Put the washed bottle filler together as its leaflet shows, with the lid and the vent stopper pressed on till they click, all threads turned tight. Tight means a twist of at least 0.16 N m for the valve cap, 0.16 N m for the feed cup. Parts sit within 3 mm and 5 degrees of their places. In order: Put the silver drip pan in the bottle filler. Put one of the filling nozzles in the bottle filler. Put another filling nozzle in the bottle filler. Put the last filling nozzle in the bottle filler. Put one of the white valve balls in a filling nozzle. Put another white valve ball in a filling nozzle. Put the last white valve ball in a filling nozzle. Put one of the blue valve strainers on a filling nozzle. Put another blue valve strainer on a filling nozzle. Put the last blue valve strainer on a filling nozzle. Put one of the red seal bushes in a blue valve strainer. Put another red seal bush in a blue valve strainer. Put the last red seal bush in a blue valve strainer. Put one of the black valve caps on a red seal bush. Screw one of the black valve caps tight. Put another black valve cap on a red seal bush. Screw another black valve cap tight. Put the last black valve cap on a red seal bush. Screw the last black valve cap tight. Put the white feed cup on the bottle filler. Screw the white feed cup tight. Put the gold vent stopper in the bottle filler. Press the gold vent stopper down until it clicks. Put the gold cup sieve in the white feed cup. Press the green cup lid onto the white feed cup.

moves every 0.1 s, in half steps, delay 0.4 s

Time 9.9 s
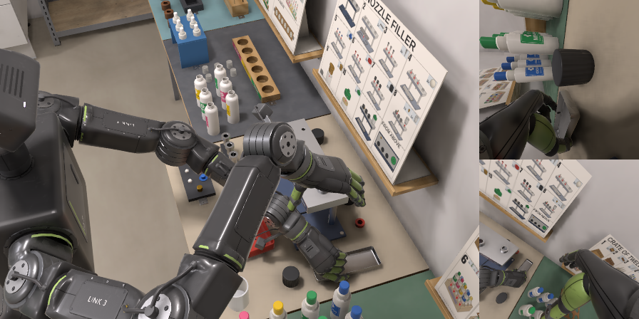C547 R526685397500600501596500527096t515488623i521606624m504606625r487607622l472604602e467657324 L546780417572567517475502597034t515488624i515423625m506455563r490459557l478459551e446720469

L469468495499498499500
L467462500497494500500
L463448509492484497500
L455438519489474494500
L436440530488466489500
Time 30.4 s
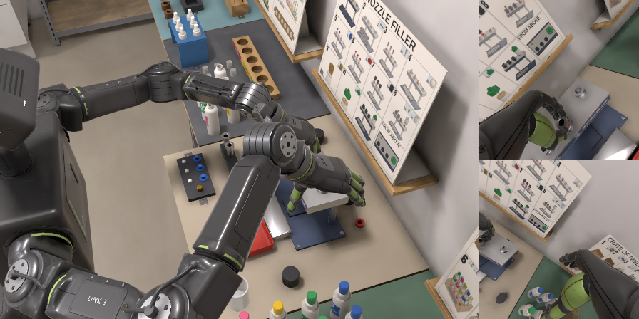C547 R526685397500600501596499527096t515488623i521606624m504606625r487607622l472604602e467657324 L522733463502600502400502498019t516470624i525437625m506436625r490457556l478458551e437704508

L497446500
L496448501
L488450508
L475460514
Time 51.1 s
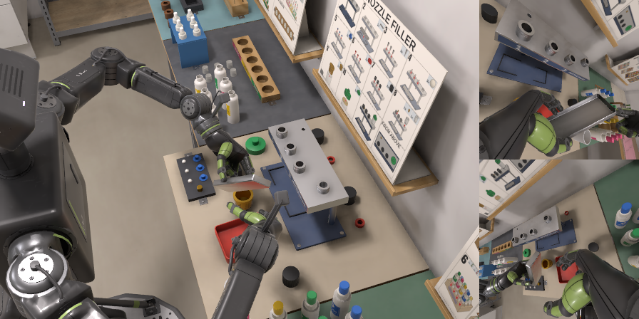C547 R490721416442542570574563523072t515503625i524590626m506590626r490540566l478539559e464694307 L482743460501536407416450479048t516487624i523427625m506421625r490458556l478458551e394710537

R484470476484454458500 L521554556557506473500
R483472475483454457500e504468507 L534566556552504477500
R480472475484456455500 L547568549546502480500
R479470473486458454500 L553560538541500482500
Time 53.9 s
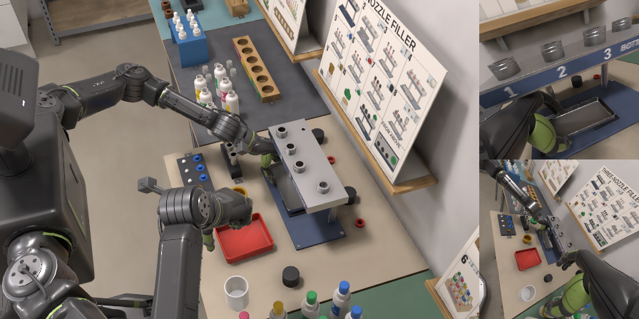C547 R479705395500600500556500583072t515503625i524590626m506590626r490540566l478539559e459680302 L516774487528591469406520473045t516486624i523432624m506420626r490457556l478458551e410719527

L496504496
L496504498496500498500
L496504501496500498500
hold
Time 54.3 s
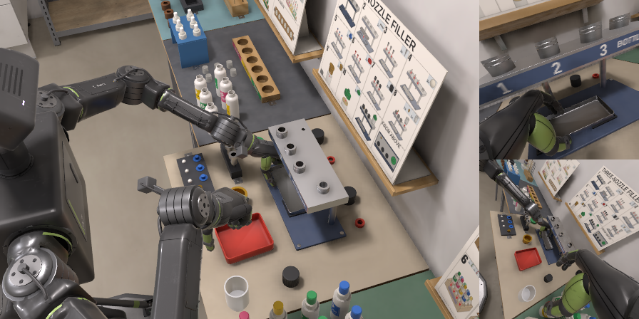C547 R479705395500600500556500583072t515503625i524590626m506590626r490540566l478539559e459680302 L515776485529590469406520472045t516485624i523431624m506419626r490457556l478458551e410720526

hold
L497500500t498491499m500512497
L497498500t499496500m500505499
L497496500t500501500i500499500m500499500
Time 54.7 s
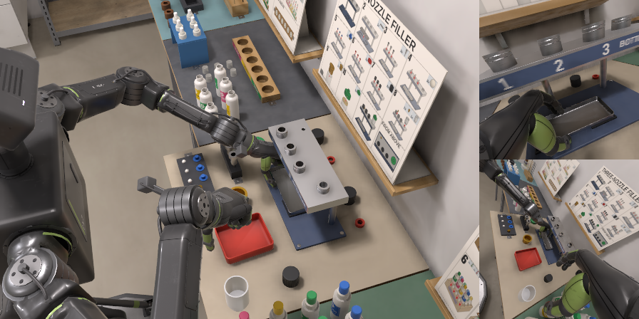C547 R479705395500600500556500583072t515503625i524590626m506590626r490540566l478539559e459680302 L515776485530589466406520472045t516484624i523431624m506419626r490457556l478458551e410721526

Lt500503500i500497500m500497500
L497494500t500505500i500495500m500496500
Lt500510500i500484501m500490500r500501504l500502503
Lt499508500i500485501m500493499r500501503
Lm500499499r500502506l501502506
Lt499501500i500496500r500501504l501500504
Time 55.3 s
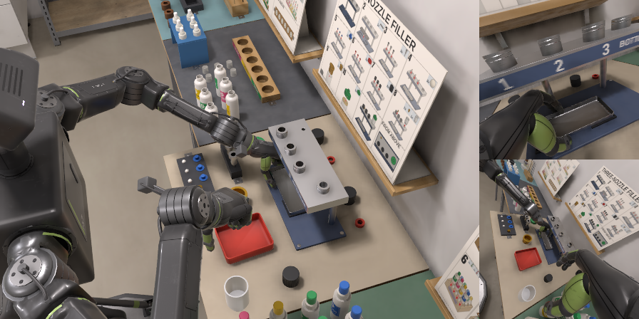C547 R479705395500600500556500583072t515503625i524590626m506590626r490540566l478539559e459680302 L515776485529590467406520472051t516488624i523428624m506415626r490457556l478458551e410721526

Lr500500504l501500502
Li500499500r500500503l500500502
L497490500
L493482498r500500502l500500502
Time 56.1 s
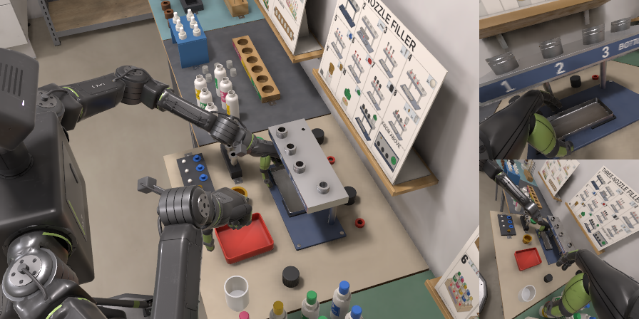C547 R479705395500600500556500583072t515503625i524590626m506590626r490540566l478539559e459680302 L514774485530589467406520472068t515495624i523412625m506411625r490459565l478460558e409720527

L436476501506498500500t500499500i500501500m501500500
L433462509510498505500t500495500i500502500m500502500r500500499
L435444520513506515500t500498500i500503500m500505500r500500501
L440430532519514524500t500496500m500505500
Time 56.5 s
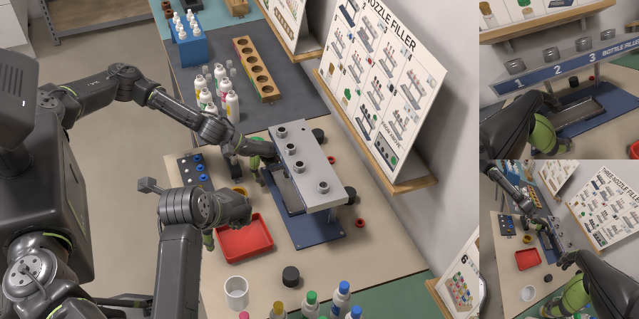C547 R479705395500600500556500583072t515503625i524590626m506590626r490540566l478539559e459680302 L505771483532589468407523472047t515484624i524423625m506422625r490460566l479461559e401720531

L440434541528522531500t500499500i500501500m501500500
L439448543535528533500t501492499i500504499m500502499r500500499l500499499
L454476544532526527500t500501500i500501500m500501500r500500499l500499500
L472502541527520519500t500495500i500503500m500504500
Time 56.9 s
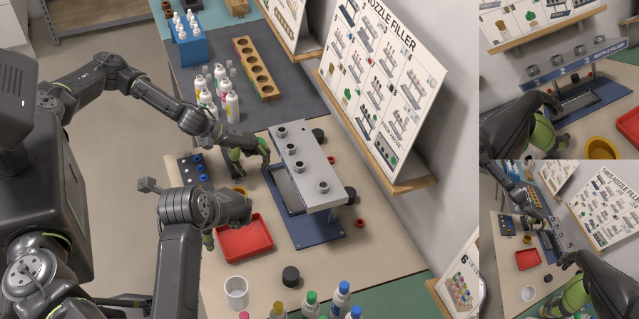C547 R479705395500600500556500583072t515503625i524590626m506590626r490540566l478539559e459680302 L491761488523595477404517477041t515482624i523426625m506426625r490460566l479461559e393710537

L489508526515512511500t500502500i500499500m500500501l500500501
Lt500501500i500499500
L500498500501500501500m500499500
hold
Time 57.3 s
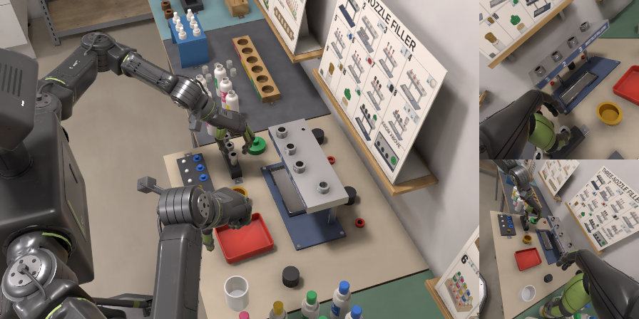C547 R479705395500600500556500583072t515503625i524590626m506590626r490540566l478539559e459680302 L480756498502600497400502496036t515479624i524428625m506427625r490460566l479460559e390701540

hold
L497510500e499498501
L497522500t500495500i500505500m500505500e500504500
L499528499e501510499
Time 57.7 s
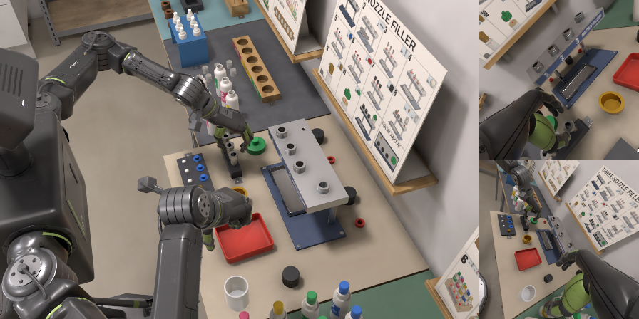C547 R479705395500600500556500583072t515503625i524590626m506590626r490540566l478539559e459680302 L480756499500600500400500498038t515479624i524427625m506427625r490460566l479461560e391701540

L499528499501500499500i500505500m500505500e501510499
L499514499t500496500i500505500m500505500
Li500505500m500505500
Lt500496500i500505500m500505500
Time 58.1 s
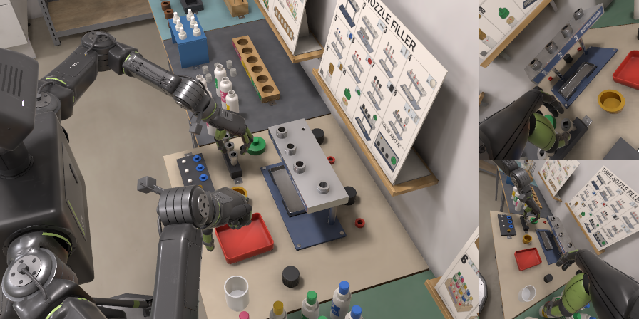C547 R479705395500600500556500583072t515503625i524590626m506590626r490540566l478539559e459680302 L480761499499600500400499498029t515475624i524431625m506431625r490460566l479461560e391702540

L497498500t500499500i500505500m500505500
Lt500501500i500499500m500502500
Lt500493498i500503499m500502499l500500499
Lt501485496i499505498m500504498r500500497l500500497
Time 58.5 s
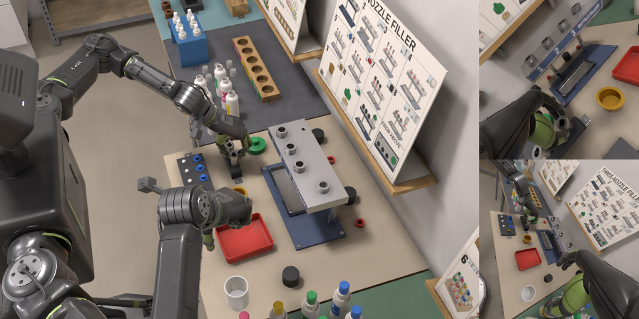C547 R479705395500600500556500583072t515503625i524590626m506590626r490540566l478539559e459680302 L480763499500600500400500497022t515473624i524436626m506436625r490460566l479461560e391702540

Lt501483496i499507498m500505498
L499496499t501485496i499507498m499506497r500500497l501499497
L499484499i499508498m499507497r500500497l501499498
L499468499m500508497r500500497l501499498
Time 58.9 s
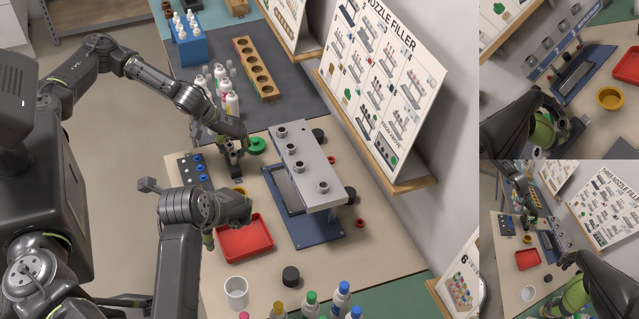C547 R479705395500600500556500583072t515503625i524590626m506590626r490540566l478539559e459680302 L480763499500600500400500497020t515472624i524437625m506437625r490460565l479461558e391702540

L500456500t502485496i498509497r500500497l500500498
L504446496r500500497l500500498
L519434483t502484496m499508497l500500498
L537422467t502483495r500499498l500499498
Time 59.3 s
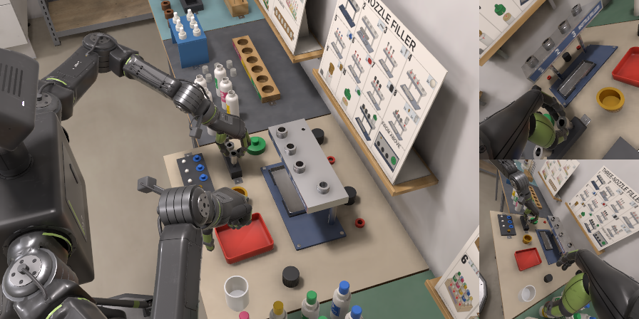C547 R479705395500600500556500583072t515503625i524590626m506590626r490540566l478539559e459680302 L480760499500600500400500497019t515471624i524437625m506437625r490460561l479460555e391701540

L554414452e575472479
L564412443
L567412440r499499499l500499499
L566412439500500500500
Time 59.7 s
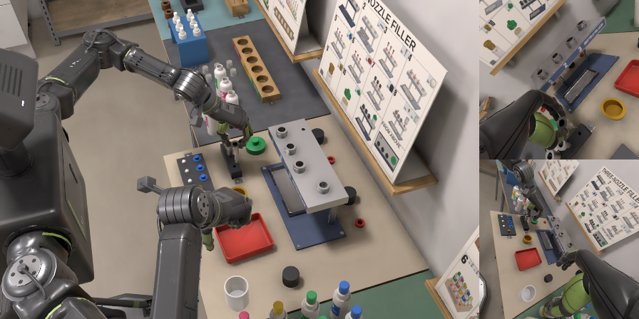C547 R479705395500600500556500583072t515503625i524590626m506590626r490540566l478539559e459680302 L484746496500600500400500497019t515471624i524437625m506438625r490460558l479459552e396698539

L567416437
L570420435r500498499
L576430432
L579446435e574462423
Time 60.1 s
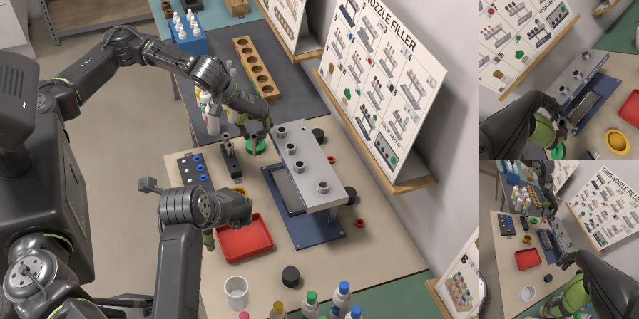C547 R479705395500600500556500583072t515503625i524590626m506590626r490540566l478539559e459681303 L500725481500600500400500498019t515471624i524437625m506438625r490459556l478458551e415691531

L571474447
L555496462
L528504483
L507502499
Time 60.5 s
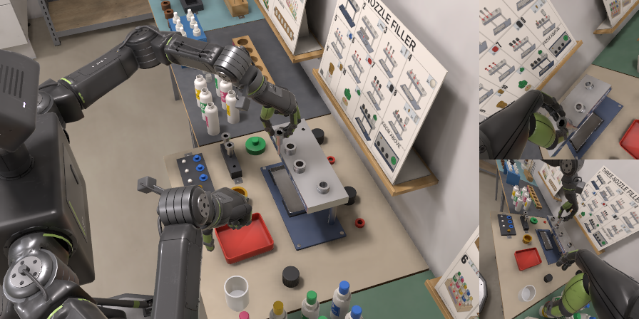C547 R479705395500600500556500583072t515503625i524590626m506590626r490540566l478539559e459681303 L515713469499600500400499498019t515471624i524437625m506438625r490457556l478458551e432683516

hold
hold
hold
hold
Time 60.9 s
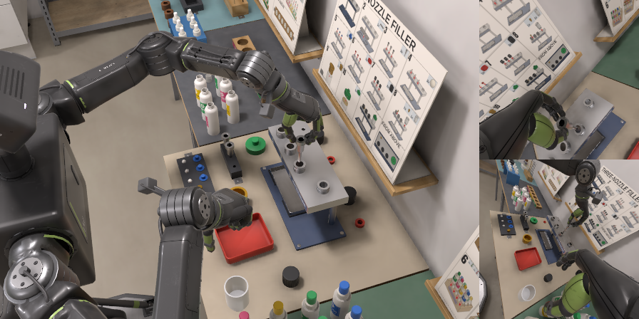C547 R479705395500600500556500583072t515503625i524590626m506590626r490540566l478539559e459681303 L523713463499600501400499498019t515471624i524437625m506438625r490457556l478458551e438682508

L497504500500500497500
L496512498499500496500
L496522501
L497528503
L497536500
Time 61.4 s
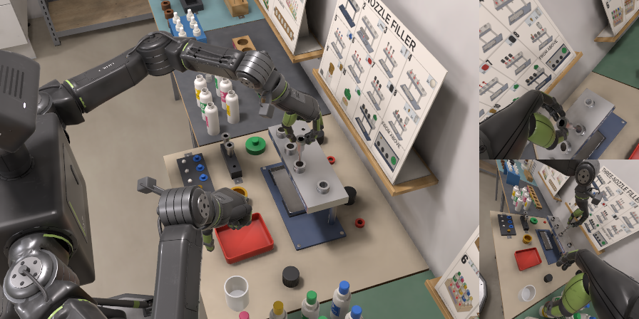C547 R479705395500600500556500583072t515503625i524590626m506590626r490540566l478539559e459681303 L523713464500600500400500498019t515471624i524437625m506438625r490457556l478458551e438682509

L497540500
L497544500
L499544501
L497536503
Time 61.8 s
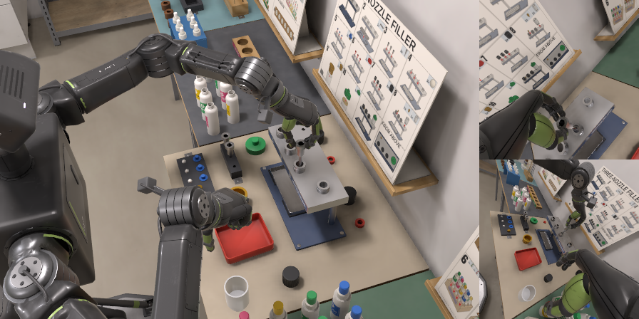C547 R479705395500600500556500583072t515503625i524590626m506590626r490540566l478539559e459681302 L523719464502600500400502497019t515471624i524437625m506438625r490457556l478458551e437686510

L496530501
L497520500
L497512500
L499504501
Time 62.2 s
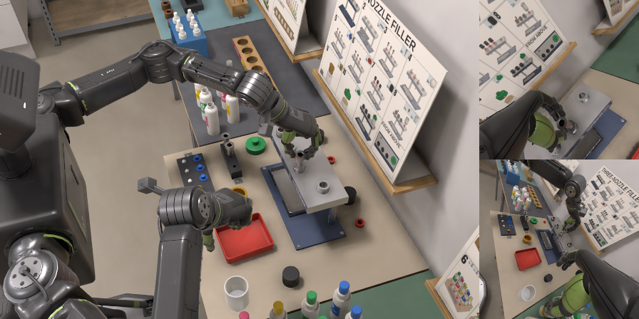C547 R479705395500600500556500583072t515503625i524590626m506590626r490540566l478539559e459681302 L523728463501600500400501498019t515471624i524437625m506438625r490457556l478458551e437691511

hold
hold
hold
hold
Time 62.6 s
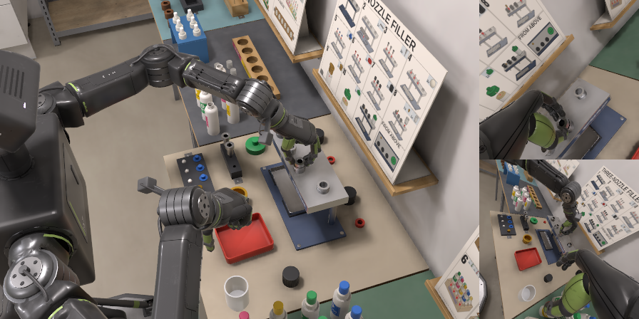C547 R479705395500600500556500583072t515503625i524590626m506590626r490540566l478539559e459681302 L523733463502600500400502497019t515471624i524437625m506438625r490457556l478458551e437693511

L496498501
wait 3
Lt500491498i499504499m500504499
Lt500501500i500501500m500501500
Lt500502500i500498500m500498500
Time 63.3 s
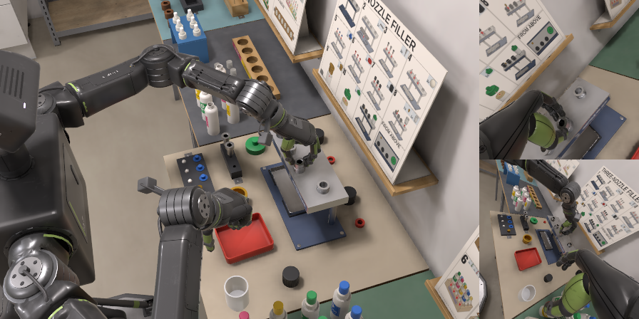C547 R479705395500600500556500583072t515503625i524590626m506590626r490540566l478539559e459681303 L523733463502600500400502498019t515471624i523437625m506438625r490457556l478458551e437693511

L497498503t500504500i500496500m500496500
Lt500506500i500492500m500491500r500501502l500501501
Lt500505500r500503503l501502505
Lt500502500i500496500m500496500r500502506l500501503
Lr500501504l501502505
Ll500501504
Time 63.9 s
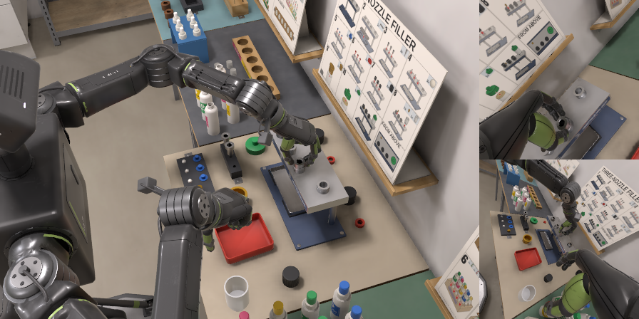C547 R479705395500600500556500583072t515503625i524590626m506590626r490540566l478539559e459681303 L523733464502600500400502497028t515476624i524432625m506433625r490457556l478458551e436693511

L499496501r500500502
L496484504t500502500i500498500m500498500r500500502l500500502e499486501
L488462508r500500502
L470456527r500500502l501500501
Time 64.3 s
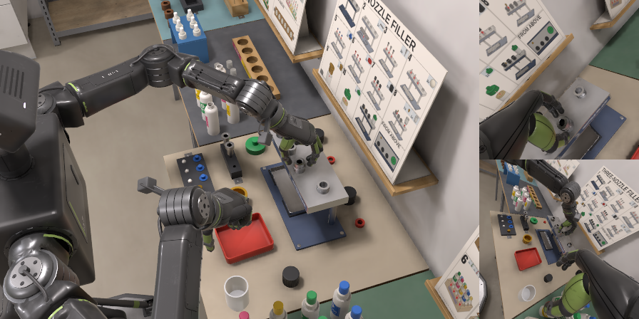C547 R479705395500600500556500583072t515503625i524590626m506590626r490540566l478539559e459681302 L522733464502600500400502498035t515478624i524429625m506429625r490460561l479460556e436693511

L442472552r500500502
L421490571r500500502
L409516576
L411538574
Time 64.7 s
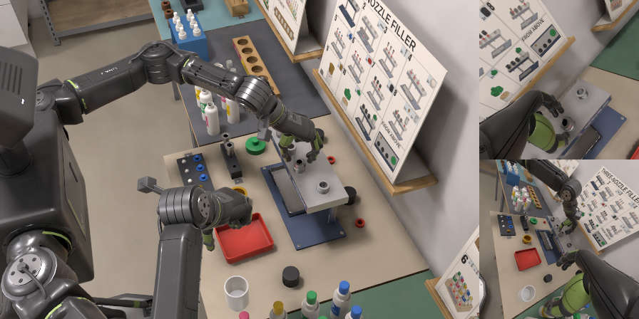C547 R479705395500600500556500583072t515503625i524590626m506590626r490540566l478539559e459679302 L521728465502600500400502498038t515480624i524427625m506427625r490460564l478461559e434690514

L415554573e407518561
Re501506501 L421560573
L423562576500500503500
L428560578
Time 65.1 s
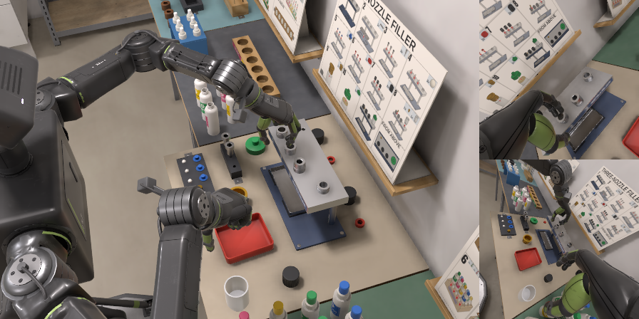C547 R479705395500600500556500583072t515503625i524590626m506590626r490540566l478539559e459679302 L505728479502600500400502497038t515480624i524427625m506427625r490460566l479461559e417692529

L429568577500500503500
L438562566
L455556546
L474542525
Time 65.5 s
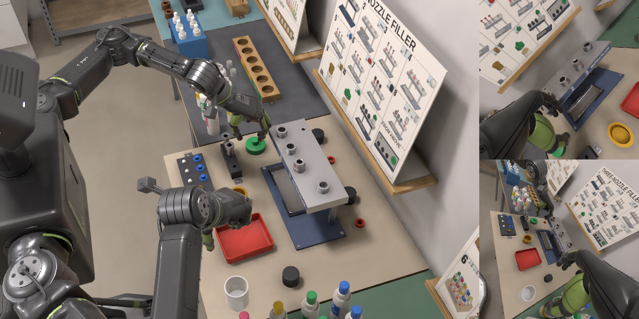C547 R479705395500600500556500583072t515503625i524590626m506590626r490540566l478539559e459680302 L488741496502600500400502497038t515480624i524427625m506427625r490460566l479461559e396696539

L490520509
hold
hold
hold
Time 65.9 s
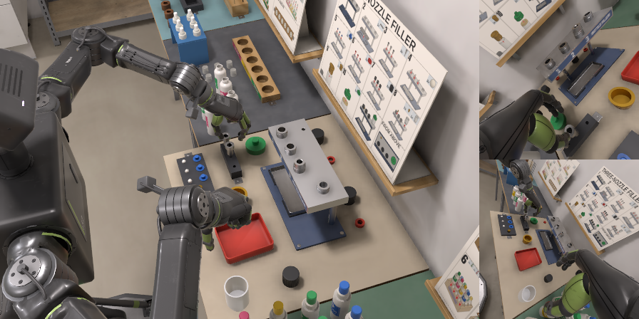C547 R479705395500600500556500583072t515503625i524590626m506590626r490540566l478539559e459680302 L477756509501600500400501498038t515480624i524427625m506427625r490460566l479461559e383698542

hold
hold
L500496497
hold
hold
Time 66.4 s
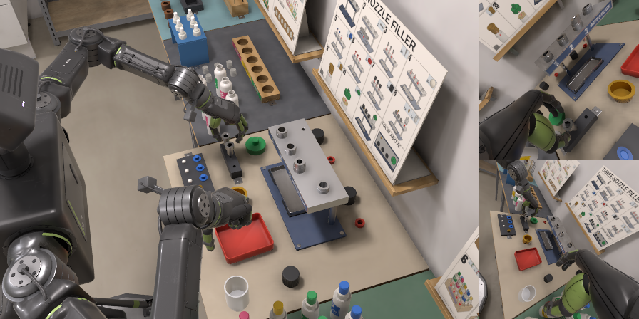C547 R479705395500600500556500583072t515503625i524590626m506590626r490540566l478539559e459680302 L477756509501600500400501497038t515480624i524427625m506427625r490460566l479461559e383698542

hold
L499510499
L500522500499500501500t500495500i500505500m500505500
L500528500
L499526499t500495500i500505500m500505500
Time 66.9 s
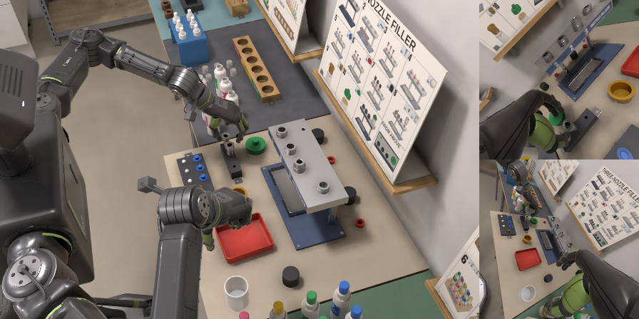C547 R479705395500600500556500583072t515503625i524590626m506590626r490540566l478539559e459680302 L477756509501600500400501497038t515480624i524427625m506427625r490460566l479461559e383698542

L497516497t500496500i500505500m500505500
Lt500496500i500505500m501505500
Lt500496500i500505500m501505500
Lt500495500i500506500m500505500
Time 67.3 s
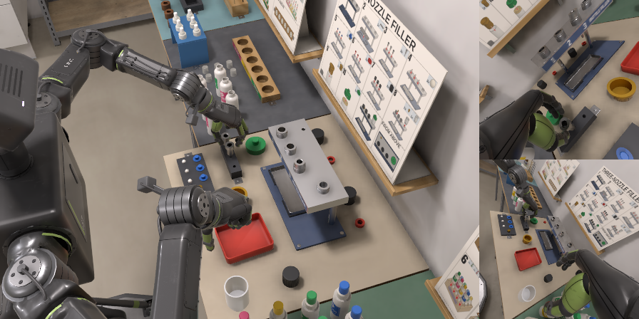C547 R479705395500600500556500583072t515503625i524590626m506590626r490540566l478539559e459680302 L477762509500600499400500497028t515475624i524432625m506432625r490460566l479461559e384700541

Lt500497499i500502499m500502499
Lt501490497i499504498m499504498r500500498l500500499
Lt502483495i499506498m500506497r500500497l500500497
Lt502482495i499508498m500507497r500500497
